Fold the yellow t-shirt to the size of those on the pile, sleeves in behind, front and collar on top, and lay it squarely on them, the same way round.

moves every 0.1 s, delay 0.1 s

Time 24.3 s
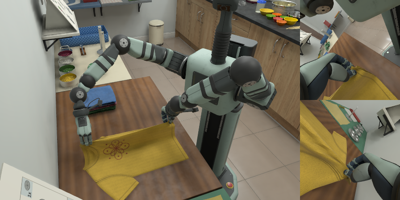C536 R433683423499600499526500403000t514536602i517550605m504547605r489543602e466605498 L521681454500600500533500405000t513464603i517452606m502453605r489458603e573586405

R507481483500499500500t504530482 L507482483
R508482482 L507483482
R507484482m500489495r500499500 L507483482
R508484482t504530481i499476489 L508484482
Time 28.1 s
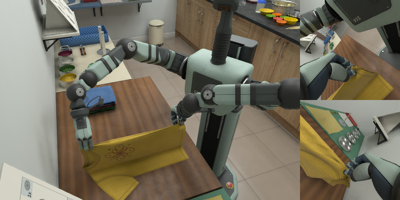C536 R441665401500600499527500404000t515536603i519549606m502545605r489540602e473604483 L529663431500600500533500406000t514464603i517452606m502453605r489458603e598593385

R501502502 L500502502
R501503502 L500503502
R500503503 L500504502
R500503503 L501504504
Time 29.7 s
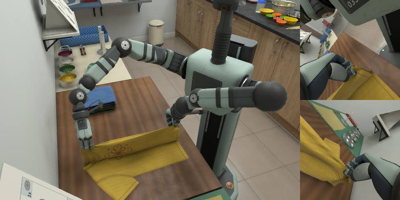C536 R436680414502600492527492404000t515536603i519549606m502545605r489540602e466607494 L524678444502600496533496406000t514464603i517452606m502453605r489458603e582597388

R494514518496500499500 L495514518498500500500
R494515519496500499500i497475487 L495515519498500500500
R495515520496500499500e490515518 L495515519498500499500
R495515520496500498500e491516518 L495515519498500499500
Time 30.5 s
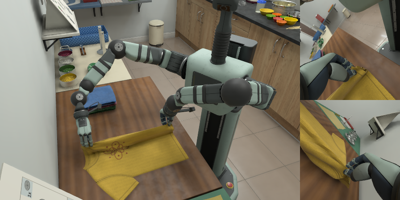C536 R430693429506598480527479406000t515537603i519549606m502546605r489541602e460617509 L519691460504599489532488406000t514465603i517452606m502453605r489458603e563601399

R495511517495500498500 L496512516
R496511516495500499500 L496511516498500499500
R497509514496500499500 L497510514497500500500
R497508514496500499500 L497509513497500500500e486510511
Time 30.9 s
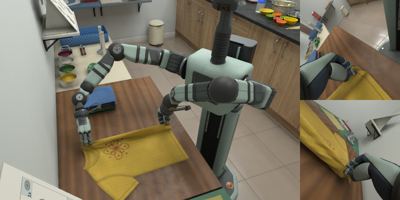C536 R428698436509596473526471408000t515537603i519549606m502546605r489541602e458623515 L516697467505599485532484407000t514465603i517452606m502453605r489458603e555604406

R497507512496500499500 L498508512498500500500e488512508
R498507511496500499500 L498507511498500499500
R498506509497500499500 L498505509
R498504508497500499500 L498504508498500500500
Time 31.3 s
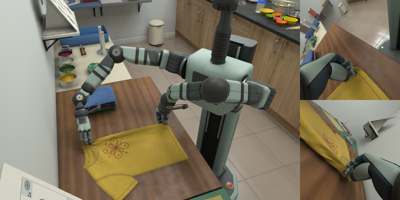C536 R426701441510594467526466410000t515537603i519549606m502546605r489541602e458628518 L515700471507598483532481407000t514465603i517452606m502453605r489458603e551607410

R500503506497500499500 L500504506
R500502505 L500503504499500500500
R500501504499500500500 L500502503
hold
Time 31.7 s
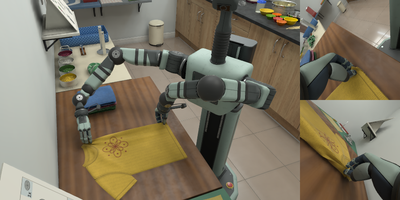C536 R426702443511593465525463411000t515537603i519549606m502546605r489541602e457631520 L514701473507598481532480407000t514465603i517452606m502453605r489458603e549608413

L501500501
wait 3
R501499501t502524487i498480491m502492496r500502500 Lt503474486i499518492m502508496r500498500
Rt499507496i498492496m501499498r500507500 L502499501t500491496i500507497m501501499r500494500
Rt498493501i500501499m501505500r500509500 Lt499506501i500498500m501496500r501494499
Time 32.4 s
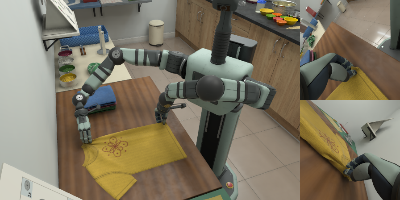C536 R426703443512593465525463411000t514537603i516549606m503546605r489543602e457631520 L514701474507598481532480407000t514465603i518452606m503452605r489457603e549608413

Rt498490501i502502499m500506500 Lt499509501i500496500m500496500r501493499
Rt498489502i501503500m500505500r500506500 L501500500t499509501m500496500r500494500
Lt499507501m500498500
Rt500498501i500501500m500501500 Lt500502500
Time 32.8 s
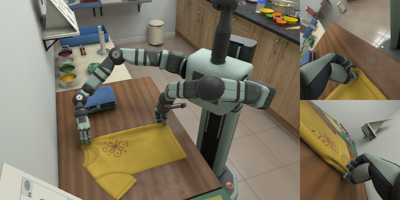C536 R425703443512593465525463411014t513526605i518552605m503552605r489551602e457631520 L514701474507598481532480407013t513474604i518448606m503448605r490449602e549608413

R502499501t500499500i500501500m500501500r500503500 Lt500501500i500499500m500499500r500498500
Rt500498500i500503500m500503500r500504500 L501499501t500503500i500496500m500497500r500496500
R501498502t500500499i500501500m500501500r500502500 L501500502t500501500i500499500m500499500r500498500
R501498503t500497500i500504500m500504500r500504500 L501500503t500504500i500496500m500496500r500495500
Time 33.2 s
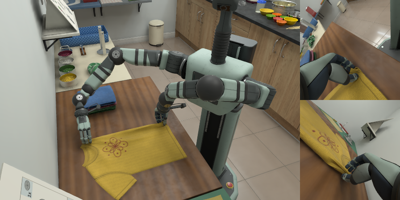C536 R425703443512593465525463411017t513524605i518554605m503554605r489555602e457631520 L514701474507598481532480407017t513476604i518446606m503446605r489446602e549608413

R501498503t500499500i500501500m500501500r500501500 L500500503t500501500i500499500m500499500r500499500
R501499502t500496500i500504500m500504500r500504500 Lt500504500i500496500m500495500r500496500
Rt500496500i500504500m500504500r500504500 Lt500504500i500496500m500496500r500496500
Rt500496500
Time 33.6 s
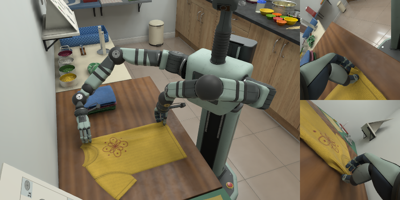C536 R425702444512593465525463411024t512521604i518557605m503558605r489558602e457631521 L514702475507598481532480407024t512479604i518443606m503442605r489442602e548608414

hold
R502498501
Rt500499500i500501500 L501499501t500501500i500499500m500499500
R501498501t500499500m500501500r500501500 Lt500501500r500499500
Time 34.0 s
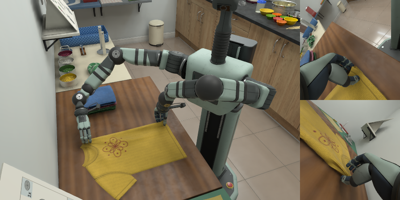C536 R425702444512593465525463411028t512519604i518559605m503560605r489560602e457630521 L514702475507598481532480407028t512481604i518440606m503440605r489440602e548608414

R501498501501500500500i500501500 L501498502
R501496502503500501500t500498500i500502500m500502500r500502500 L500497503501500501500t500502500i500498500m500498500r500498500
R501494503505499502500i500501500m500501500 L500496504503500501500i500499500m500499500r500499500
R501493503506499503500t500497500i500503500m500503500r500503500 L500494504504500501500t500503500i500497500m500497500r500497500
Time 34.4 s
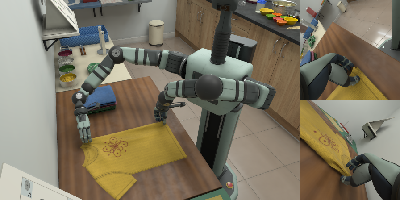C536 R425701446510595470527468409031t512518604i518561605m503561605r489562602e458628521 L513700477506598484532483407031t512483604i518439606m503439605r489438602e548608414

R501492503507500503500t500499500i500501500m500501500r500501500 L500492503504500501500t500501500i500499500m500499500r500499500
R501489503508500503500t500496500i500504500m500504500r500504500 L501490502504500502500t500504500i500496500m500496500r500496500
R501487502509500503500t500499500i500501500m500501500r500501500 L501488502505500502500t500501500i500499500m500499500r500499500
R502486499510499503500t500496500i500504500m500504500r500504500 L502487500505500502500t500504500i500496500m500496500r500496500
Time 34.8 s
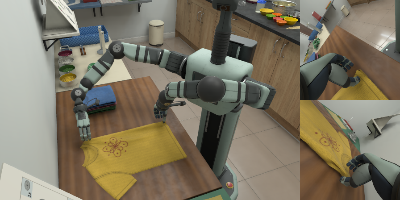C536 R424698447506598479528478406037t512515604i518564605m503564605r489565602e459620518 L513697478504599489532488406037t512485604i518436606m503436605r489435602e550608410

R503485497510499503500t501499500i500501500m500501500r500501500 L503486498505500502500t500501500i500499500m500499500r500499500
R504485496509500503500t501496500i500504500m500504500r500504500 L502485496505500502500t501504500i500496500m500496500r500496500
R504485495508500503500t500499500i500501500m500501500r501500500 L503486495505500501500t501501500i500499500m500499500r500499500
R503486495507500503500t500496500i500504500m500504500r501504500 L503487494504500501500t500504500i500496500m500497500r500496500
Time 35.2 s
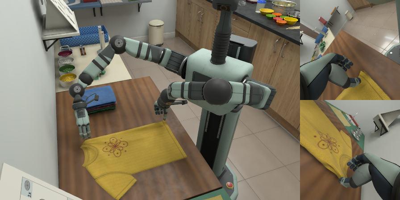C536 R425692446502600493529492405042t513512604i518567605m503567605r489567602e462611513 L513691476502600496532496405042t513488604i518433606m503433605r489432602e554606405

R503488495506500502500t500496500i500504500m500503500r500504500 L503489495503500501500t500504500i500496500m500497500r500496500
R503491495504500502500t500496500 L503492496502500501500r500497500
R503494497503500501500 L502495498m500498500
L502497499501500500500
